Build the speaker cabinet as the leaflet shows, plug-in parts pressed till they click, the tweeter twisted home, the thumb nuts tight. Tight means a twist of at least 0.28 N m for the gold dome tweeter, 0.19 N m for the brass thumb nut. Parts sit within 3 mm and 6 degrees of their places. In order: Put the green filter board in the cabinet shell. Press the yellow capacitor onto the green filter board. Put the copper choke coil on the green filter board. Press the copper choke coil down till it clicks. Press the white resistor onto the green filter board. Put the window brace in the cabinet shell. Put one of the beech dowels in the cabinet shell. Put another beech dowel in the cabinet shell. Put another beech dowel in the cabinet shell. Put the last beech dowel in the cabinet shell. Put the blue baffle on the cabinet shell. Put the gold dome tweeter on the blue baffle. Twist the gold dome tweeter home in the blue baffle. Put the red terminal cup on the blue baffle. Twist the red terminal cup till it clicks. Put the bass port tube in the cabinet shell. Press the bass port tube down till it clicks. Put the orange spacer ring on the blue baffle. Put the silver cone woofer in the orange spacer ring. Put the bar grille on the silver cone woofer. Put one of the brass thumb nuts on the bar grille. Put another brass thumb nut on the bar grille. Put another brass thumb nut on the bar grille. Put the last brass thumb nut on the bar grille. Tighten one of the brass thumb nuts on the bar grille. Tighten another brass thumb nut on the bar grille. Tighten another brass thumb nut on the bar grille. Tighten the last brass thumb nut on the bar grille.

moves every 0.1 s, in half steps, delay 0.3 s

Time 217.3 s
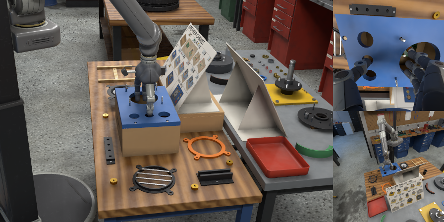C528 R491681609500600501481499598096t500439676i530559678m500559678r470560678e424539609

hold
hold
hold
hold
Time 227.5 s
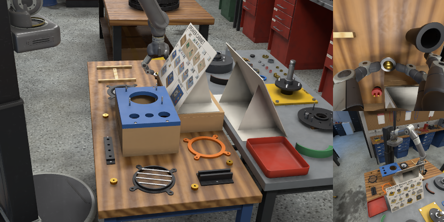C528 R499702740503600501599497514035t500469659i530600673m500527661r470601673e450559694

R498376501e460434479
R500376500e460440479
R500376500e458446479
R500376500e459452483
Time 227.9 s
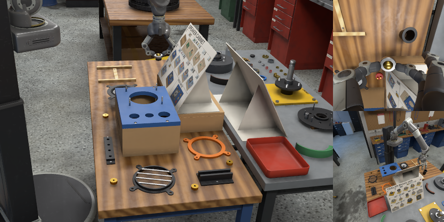C528 R499676740503600501599497514035t500469659i530597675m500527661r470597675e442542688

R499378498e459456483
R499378496e460460485
R494396479e463462480
R486426448
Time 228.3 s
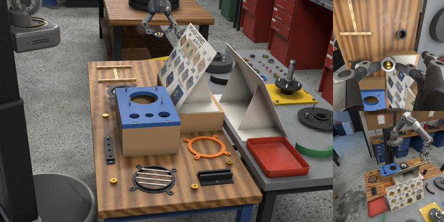C528 R499648739503600501599497514035t500469659i530596676m500527661r470596676e432529683

R481468416499500502500
R477508396
R476532388499500502500
R478538387
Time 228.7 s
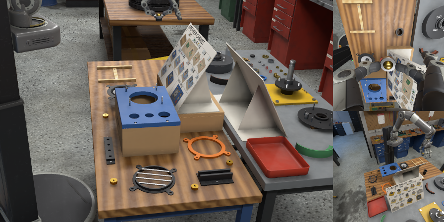C528 R498626734503600501599497514035t500469659i530596676m500527661r470596676e423519677

R480540387499500502500
R482540384
R486540385
R486542385499500502500
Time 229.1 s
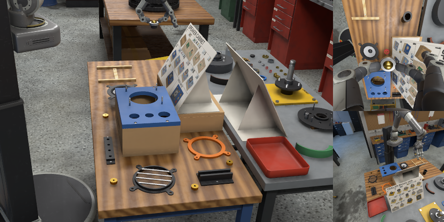C528 R493631710502600500599498514035t500469659i530596676m500527661r470596676e416513668

R489542386e502502458
R492540385e505506455
R494540385
R496540384499500502500
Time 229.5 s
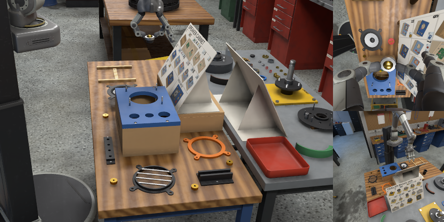C528 R489640684501600500599499514035t500469659i530596676m500527661r470596676e413512659

R499542385
R503540384
R505540386498500501500
R507540385
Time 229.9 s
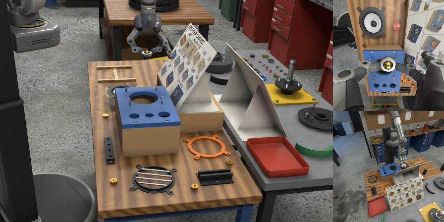C528 R488649659499600500599501514035t500469659i530596676m500527661r470596676e415514649

R509540386
R511540384498500501500e521538437
R514540387
R516542388
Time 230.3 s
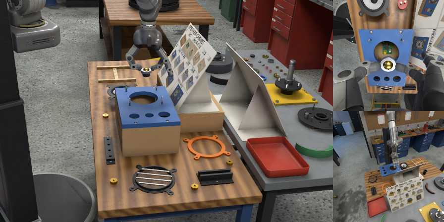C528 R488657636498600500599502514035t500469659i530596676m500527661r470596676e420519638

R515544404498498501500
R512546423
R510538449
R506524471
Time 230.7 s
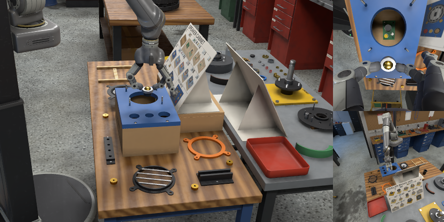C528 R492668607498600500599503515035t500469659i530596676m500527661r470596676e425529624

R502512487
R501504496
R501500498
hold
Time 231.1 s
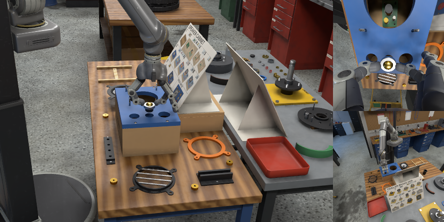C528 R494676595497600499599503515035t500469659i530596676m500527661r470596676e429537617

R500500500
hold
hold
hold
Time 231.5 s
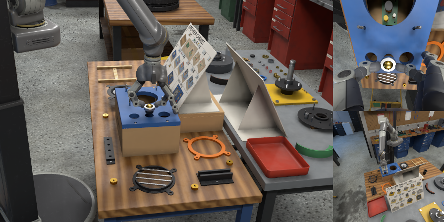C528 R494677594497600499599503515035t500469659i530596676m500527661r470596676e429538617

R501508502
R501518502501500502500
R500522500
R500522500
R498518501
R498514501
